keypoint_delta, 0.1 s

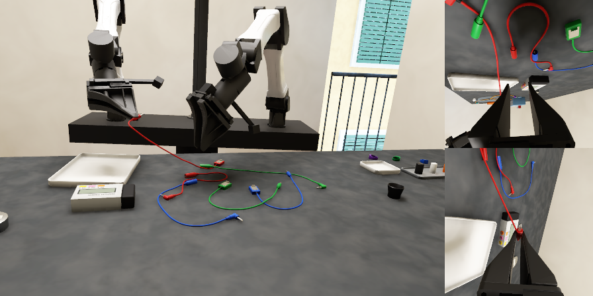R -196 145 743, 37 56 -74, 20 -83 -52, 8. L -38 208 742, -59 71 -39, 55 0 -84, 27. Camera 1109, 1 28 96, 100 -5 0

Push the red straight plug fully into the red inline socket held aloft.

R500500500502494496499506504 L497516500501502501501501502
